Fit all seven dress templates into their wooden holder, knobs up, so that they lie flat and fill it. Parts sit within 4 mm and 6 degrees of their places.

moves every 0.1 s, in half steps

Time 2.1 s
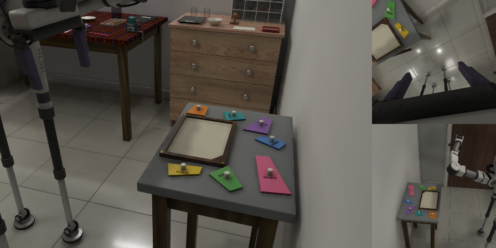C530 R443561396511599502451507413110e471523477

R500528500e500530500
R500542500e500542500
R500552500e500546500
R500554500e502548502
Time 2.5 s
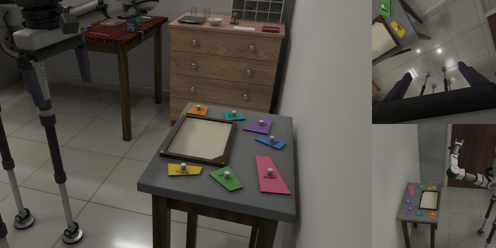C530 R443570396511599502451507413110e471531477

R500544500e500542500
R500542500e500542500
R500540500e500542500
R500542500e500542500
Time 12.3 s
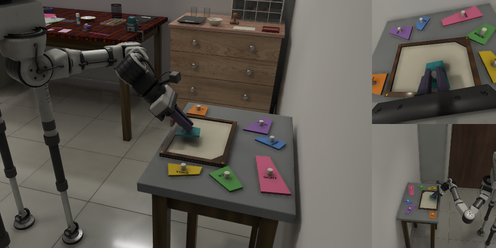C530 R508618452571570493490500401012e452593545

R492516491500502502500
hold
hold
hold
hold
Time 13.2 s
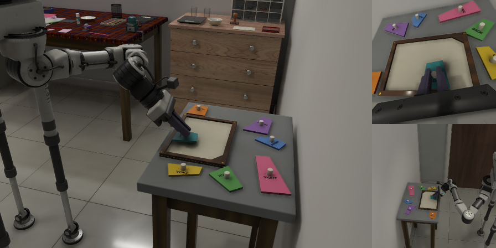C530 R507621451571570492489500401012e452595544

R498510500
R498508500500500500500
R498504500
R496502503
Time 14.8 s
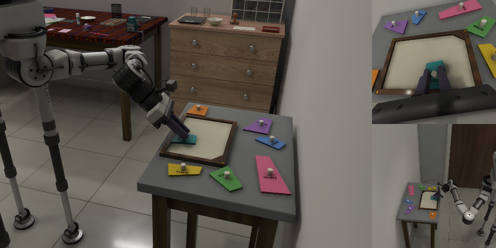C530 R506624451571570492489499401020e451596545

hold
hold
hold
R500490500
R500478500
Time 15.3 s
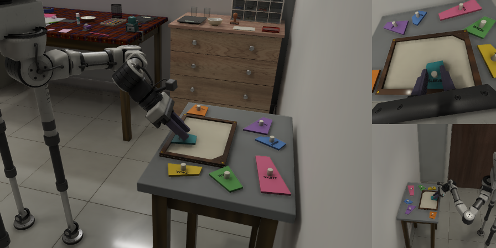C530 R506622451571570492489499401028e452596545

R506468499500498500500
R514468500500492500500
R539478502500482500500
R563490499500472500500
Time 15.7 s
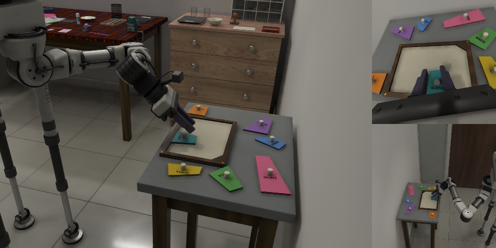C530 R510617451571570496495499400028e455593542

R581498498500468500500
R591500499500466500500
R595500498500466500500
R593500498500466500500e541480432
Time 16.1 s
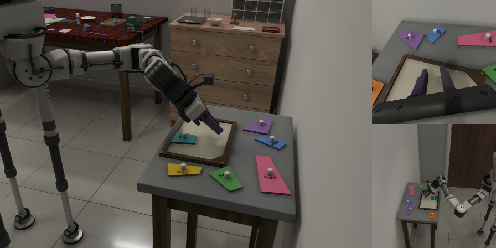C530 R531617450569570515522499403028e464590529

R593502498502466500500
R595500498502464498500
R595502496500464498500
R593502496500466498500
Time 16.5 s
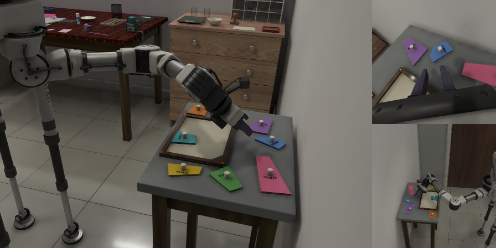C530 R551617450563570533547499412028e472587513

R587506497500468500500
R577508499500468500500
R553508499500476498500
R528506499502486498500
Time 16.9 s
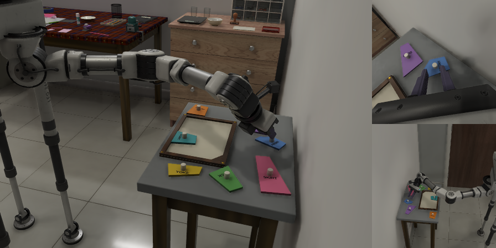C530 R564618449555570544563500422028e476586495

R512504500
hold
hold
Re499484506
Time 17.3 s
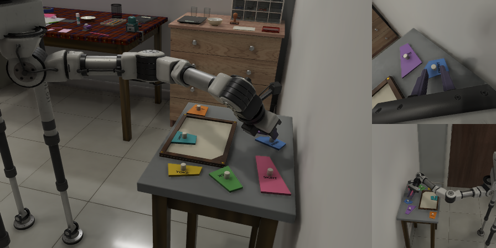C530 R565619449555570546565500424028e476586493

hold
hold
R505508507
R512514512e498498502
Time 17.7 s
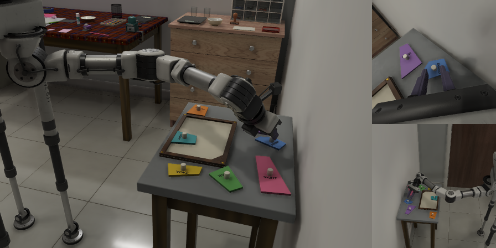C530 R566619450555570546564500424028e476585493

R517520515
R519522515
R515520514
R510514510
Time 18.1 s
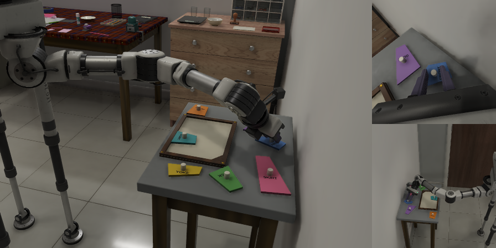C530 R569623453555570546564500424028e476586493

R505506505
R502504502
hold
R500500500500500498472
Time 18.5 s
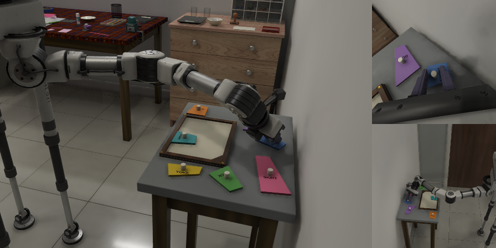C530 R570624453555570546564500424028e476586493

hold
hold
hold
hold
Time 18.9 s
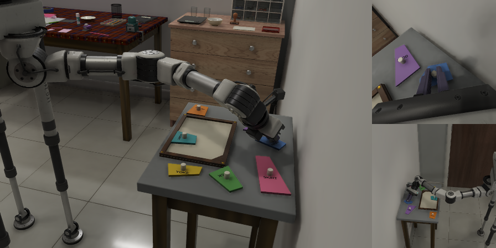C530 R570624453556569546564499424013e476586494

hold
hold
hold
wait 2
R500484500
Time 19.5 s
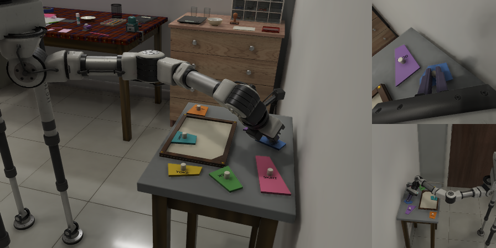C530 R570624453555569546564499424010e476586494

R500468500
R500454500500506500500
R498456498500516502500
R491468495498526500500
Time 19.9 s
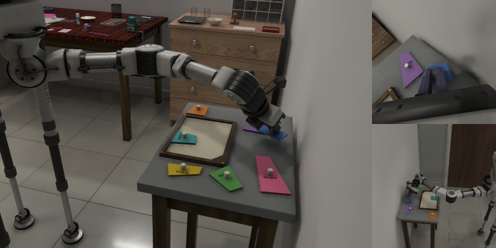C530 R570615453558570542558499419010e476582496

R486486490498534500500
R480498491500538500500
R476500488500540500500
R473500486500540500500
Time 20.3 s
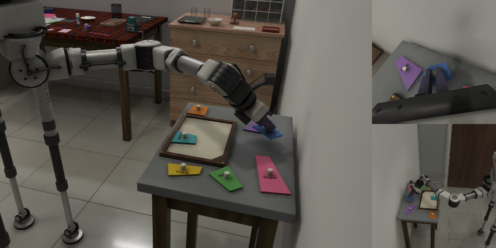C530 R566614451567569526537499407010e473582509

R473500486500540500500
R473502486500540500500
R471500487500540500500
R471500487500540500500
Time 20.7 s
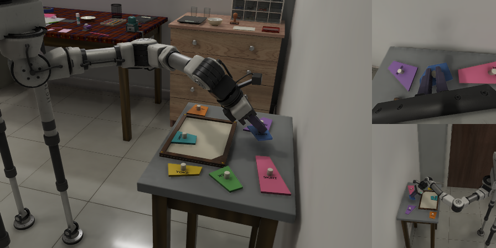C530 R559614448572569503505500400010e469584521

R473500486500540500500
R473500484500540502500
R471500485500540502500
R471500485498540500500
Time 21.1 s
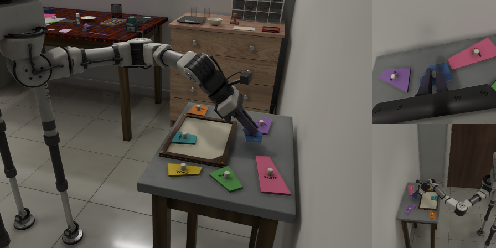C530 R553615445570570483476500403010e464586530

R471500487498540500500
R471500487500540500500
R469500487500540500500
R469500485500540500500
